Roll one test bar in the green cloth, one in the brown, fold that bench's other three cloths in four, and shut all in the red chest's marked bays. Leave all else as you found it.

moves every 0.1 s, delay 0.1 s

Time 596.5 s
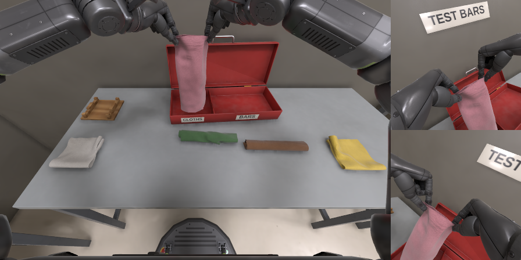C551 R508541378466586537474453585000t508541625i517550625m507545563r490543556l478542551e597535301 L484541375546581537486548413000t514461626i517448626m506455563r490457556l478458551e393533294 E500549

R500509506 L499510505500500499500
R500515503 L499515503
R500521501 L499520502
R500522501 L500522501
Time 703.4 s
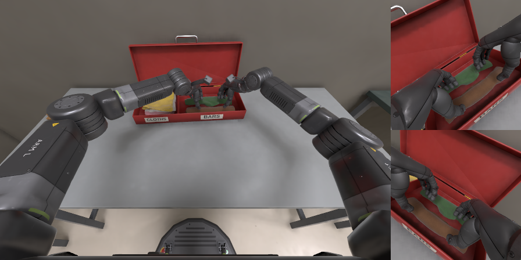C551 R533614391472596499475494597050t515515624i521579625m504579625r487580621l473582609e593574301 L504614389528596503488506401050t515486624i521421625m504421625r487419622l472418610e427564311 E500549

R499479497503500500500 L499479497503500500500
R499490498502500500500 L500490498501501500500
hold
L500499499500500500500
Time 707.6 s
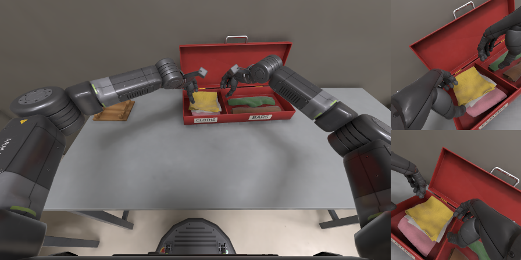C551 R534598391474596515478480595039t515522624i521575625m504576625r487577621l472579609e600570298 L494600382525596512488515402055t515488624i521418625m504418625r487417621l472415610e410558307 E500549

R505472499511505498500t500497500m500498500r500498500 L463487474504500504500t500502500i500498500m500498500e464491482
R505473500511504498500t500500501i500498500r500498500l500498500 L463491475503500504500t500502500i500498500m500498500r500498500l500498500e464492479
R506473503510504498500t500503500m500499500r500498500 L463495476503500503500t500503500i500497500m500497500r500497500l500497500e466496477
R506472505509504498500t500501500m500498500r500498500l500498500 L462499477503500503500m500498500r500498500l500498500e466500474
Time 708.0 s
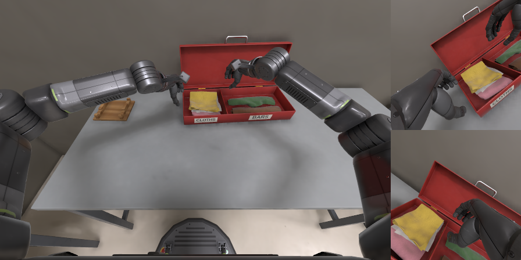C551 R537588392478593529483467593039t515520624i521574625m504575625r487575621l472577609e603568297 L480595373520596518488521403060t515490624i521416625m504416625r487415621l472413610e398555300 E500549

R506470508510504498500t500504499i500498500 L460501476503500503500t500505500i500496500m500496500r500496500l500497499e465500470
R506468511511504498500t500508498i500495499m500497499r500498500l500498500 L457501474503501503500t500503500i500498500m500498500r500498500l500499499e464499465
R506468514511504498500t500501500i500500501m500500501 L457500474503501503500t500505500i500495500m500495500r500495500l500496499e467499463
R506470515510504498500t500504500i500498500m500499500r500498500l500498500 L458500475503501503500t500502500i500498500m500498500r500497500l500498499e470499461
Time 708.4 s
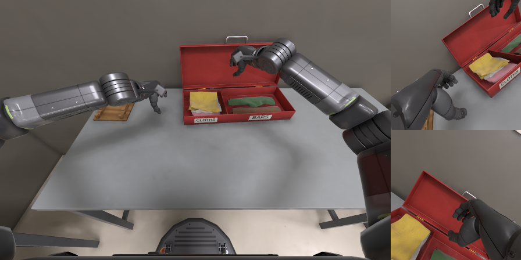C551 R540575397483588544488453588032t515525623i521571625m504572625r487573621l472575609e603565297 L462596363516596523487525404068t515495624i521412625m504412625r487411622l472410609e382555287 E500549

R506472518510505498500t500496501i500500501 L461501477503501503500t500505500i500495500m500495500r500495500l500495498
R505476519510504499500t500501500i500497499r500498500l500498500 L465501479503501503500t500503500i500498500m500497500r500498500l500498499
R504481520509503499500t500507499i500495499m500497500 L471500482502501502500t500506500i500495500m500494500r500495500l500497499
R503486521508503499500t500498501i500499500m500500501r500498500l500498500 L476501485502500502500t500503500i500497500m500497500r500497500l500499500
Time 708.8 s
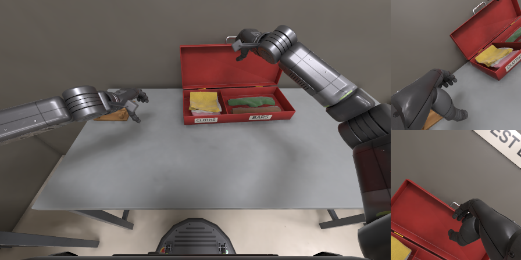C550 R543563405488581558491441581030t515525624i521569625m504572625r487571621l472573609e600563301 L445596353512595528485530406077t515499625i521407625m504407625r487407622l472405607e371555270 E500549

R501491524507503499500t500502500i500498500m500499500r500499500 L483501488502500502500t500505500i500495500m500495500r500494500l500496498
R501495528507503499500t500497501i500501501m500498500r500499500 L487502490502500502500t501503500m500497500r500497500
R501497532506502499500l500499500e477495513 L489502491501499502500t501505500i500495500m500495500r500495500l500495498
R500498534505502499500m500498500r500499500l500499500e473491514 L490503491501499502500t500502500i500497500m500497500r500497500
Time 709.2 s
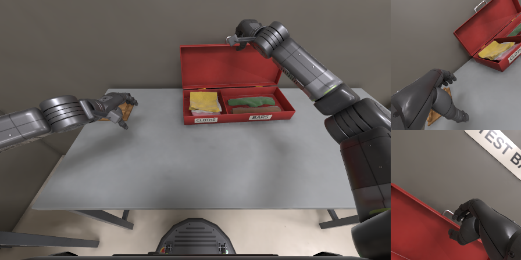C550 R543559417492574566494433574026t515528624i521567625m504570625r487569621l472571609e592563305 L436597348509595531483532407089t515505624i521402625m504402626r487401622l473404606e366555260 E500549

R500496534505502500500i500499500m500498500 L491502493502499502500t500504500i500496500m500495500r500495500l499494497
R500497531505502500500t500501500m500498500r500498500l500498500 L493502493m500497500r500497500
R501498523504501500500 L496502495501500501500t500504499i500496499m500496500r500496500l499495497
R501499515503501500500 L498501497
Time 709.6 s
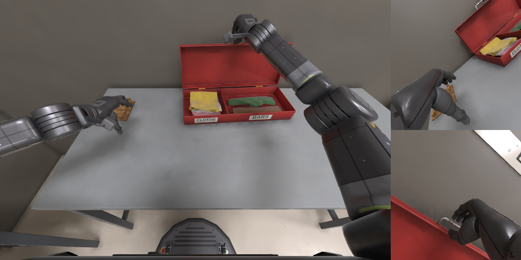C551 R543558432494570571495429570026t515527624i521567626m504567625r487568621l472570609e580559310 L432599345507594533484534407096t515510624i521396625m504397626r487396622l472399604e365555254 E500549

R502498507
R502498501
hold
hold
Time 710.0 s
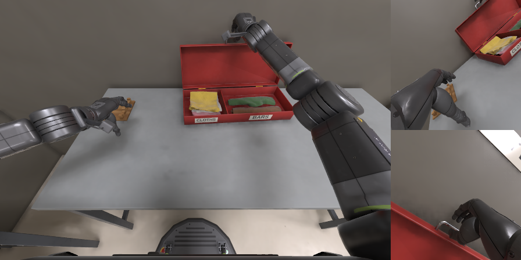C551 R543557436495568573495427568024t515527624i521567626m504566625r487567621l472569609e574557312 L431599345506594533484534407096t515512623i521394624m504394626r487393622l472398603e365555254 E500549

hold
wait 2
R502499499
L502498499
hold
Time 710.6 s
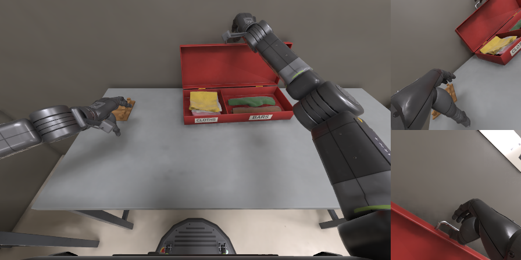C550 R544558436495568573496427568024t515527624i521567626m504566625r487567621l472569609e574557312 L431599345506594533484534407096t515512623i521394624m504394626r487393622l472398603e365555254 E500549

hold
hold
R501500500i500499500
R501502502t500501500
R501504505m500499500
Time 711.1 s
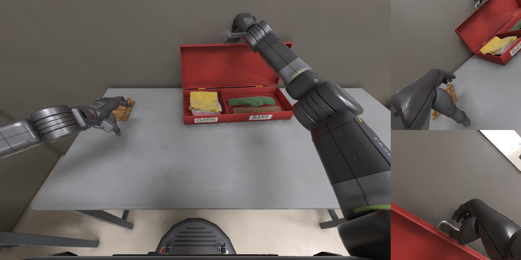C550 R543558437495568573495427568024t515527624i521566626m504566625r487567621l472569609e574557312 L431599345506594533484534407096t515512623i521394624m504394626r487393622l472398603e365555254 E500549

R501505506i500499500m499500500r500499500
R500505506m500499500
R500505505t500503500i500496500m500497500r500498500l500497500
R501504503t500503499i500498499m500499500r500496500l500496500
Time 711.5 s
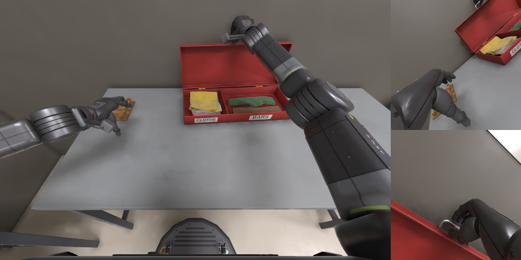C551 R543561440495568573495427568022t515528624i521565626m504566625r487566621l472569609e569556313 L431599345506594533484534407096t515512623i521394624m504394626r487393622l472398603e365555254 E500549

R502502501t500507498i500496498m500498499r500493500l501493500
R502501500t500504500i500496500m500496500r500497500l501496500
R501501500t500502501i500498501r500497500l500497500
Rt500501501i500498501m500496501 L501499499
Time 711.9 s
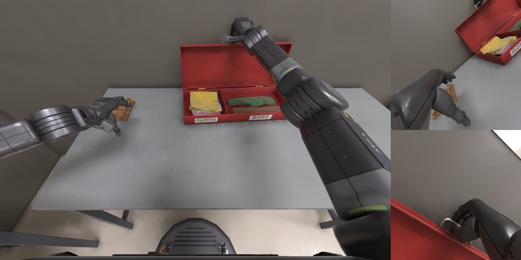C551 R543562441495568573496427568012t515534624i521560625m504562625r487560621l473562609e566556314 L431599345506594533484534407096t515512623i521394624m504394626r487393622l472398603e365555254 E500549

Rt500502500i500499500m500499500l500499500
Rt500508498i500495499m500498499
Rt500501500i500499500m500499500r500498500l500498500
Rt500502499i500498499m500498499l500498500
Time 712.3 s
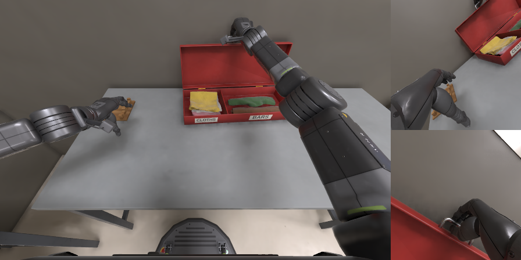C551 R543562441495568573495427568005t515538623i521557625m504559625r487559621l472561609e565555314 L431599345506594533484534407096t515512623i521394624m504394626r487393622l472398603e365555254 E500549

Rt500506498i500497499m500497499r500495500l500495500
Rt501512496i500493498m500496499r500499500l500499500
Rr500496500l500496500
Rr500498499
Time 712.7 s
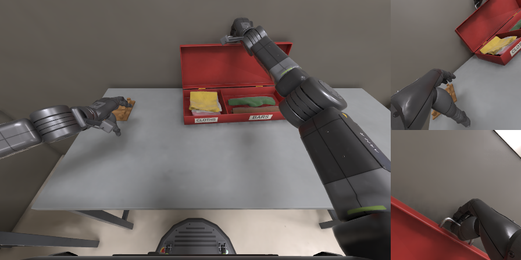C551 R543563441495568573495427568000t516541623i521554624m504555624r487556622l472558609e565556314 L431599345506594533484534407096t515512623i521394624m504394626r487393622l472398603e365555254 E500549

Rm500499500r500497499l501498499
R501498498500500500500t501510497l501498499
Rm500499500
Ri499496499l500499500
Ri499495498m500499499
Rt501510496m500498499
hold
Rm500499500
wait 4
R501497497
R501496497
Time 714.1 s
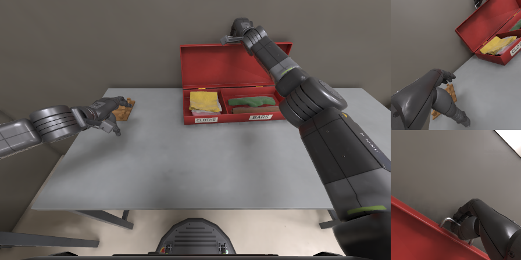C551 R543563441495568573495427568000t515541623i521553624m504553624r487555622l472557609e565555314 L431599344506594533484534407096t515512623i521394624m504394626r487393622l472398603e365555253 E500549

hold
Rt501511496
Rr501498499
hold
R502496493
R502495489
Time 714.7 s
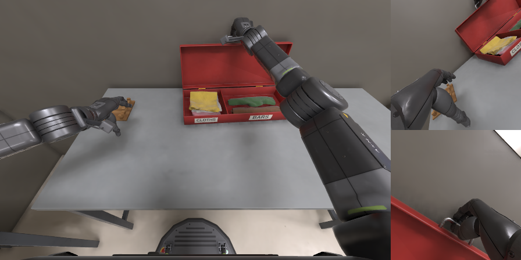C551 R543562441495568573495427568000t515541623i521553624m504553624r488555622l472556609e566556313 L431599344506594533484534407096t515512623i521394624m504394626r487393622l472398603e365555253 E500549

R502495484
R502494479
R503494474
R503493469
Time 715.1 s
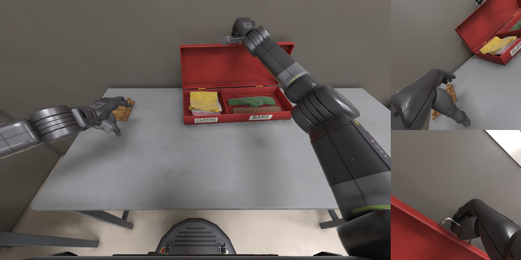C551 R544561435495568573495427568000t515541623i521553624m504553624r488555622l472556609e576560311 L431599344506594533484534407096t515512623i521394624m504394626r487393622l472398603e365555253 E500549

R503495466501500500500i500496499l501499500e532512486
R503497465r500499500e530511485
R503499464e528511484
R503501464l500499500e525511484
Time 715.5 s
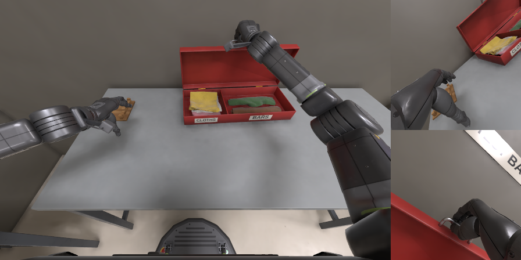C551 R545560422496567574495426567000t516540623i521553624m504553624r488555622l473556609e589567305 L431599344506594533484534407096t515512623i521394624m504394626r487393622l472398603e365555253 E500549

R503503464r500498499e523511484
R503505465e521511484
R503506466500499501500e520510483
R502508466e518510483
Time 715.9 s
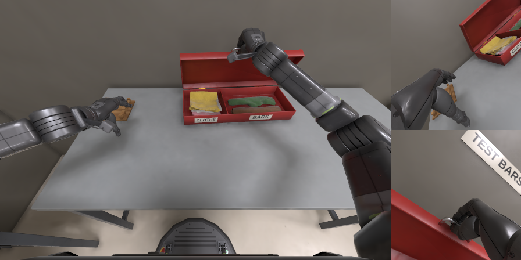C551 R546563407496567574495426567000t516540623i521552624m504553624r488554622l473555609e600572298 L431599344506594533484534407096t515512623i521394624m504394626r487393622l472398603e364555253 E500549

R502510466r500499500l499499500e517511482
R502512467501500500500t501513495i500497499e515511483
R502514469e515510482
R502516469e514510482
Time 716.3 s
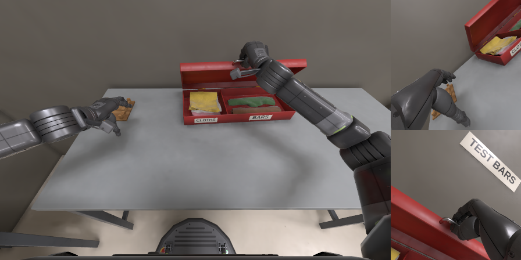C551 R546569394495566575495425566000t515539624i521553624m504553624r487555622l472555610e607577290 L431599344506594533484534407096t515512623i521394624m504394626r487393622l472398603e364555253 E500549

R502518470r500498499l500499500e512511482
R502519472e511511482
R502521474e510511482
R502523475500500500500e508512482
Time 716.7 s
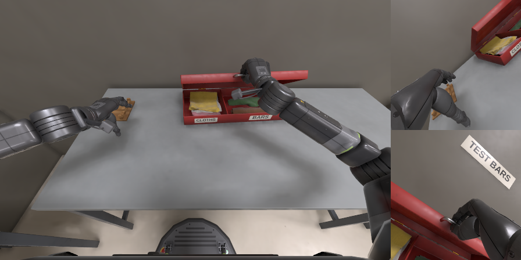C551 R547579381495566575495425566000t516539624i521553625m504554624r487555622l472554610e613584280 L431599344506594533484534407096t515512623i521394624m504394626r487393622l472398603e364555253 E500549

R502524477e507512483
R501522480t500513495m501498499r501497499e505510485
R501519483500500500500e504508487
R501516487m500497499e503507490
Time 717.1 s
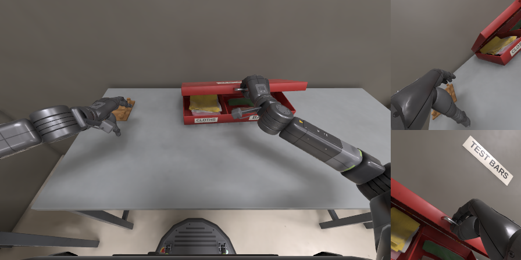C551 R548589374495566575495425566000t516539624i521554625m504554625r487556622l472554610e615588275 L431599344506594533484534407096t515512623i521394624m504394626r487393622l472398603e364555253 E500549

R500512489i499495498e502506493
R500509491e501504495
R500504494500500501500e501501497
hold
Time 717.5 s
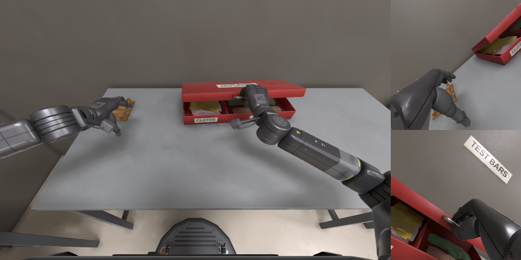C551 R548595371495565576495424565000t515539624i521554625m504555625r487556623l472554610e616590271 L431599344506594533484534407096t515512623i521394624m504394626r487393622l472398603e364555253 E500549

hold
R501506493500500500500
R501514490
R501519489
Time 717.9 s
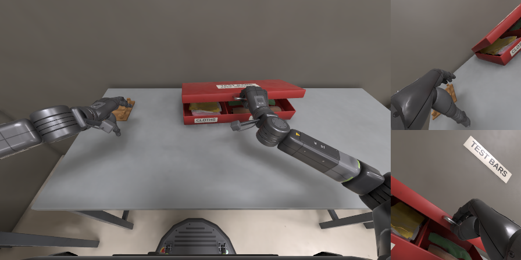C551 R548596370495565576495424565000t515539624i520554625m504555625r487556623l472554610e616591270 L431599344506594533484534407096t515512623i521394624m504394626r487393622l472398603e364555253 E500549

R501519490
R501520491500500500500
R501519492
R500517493e499506495
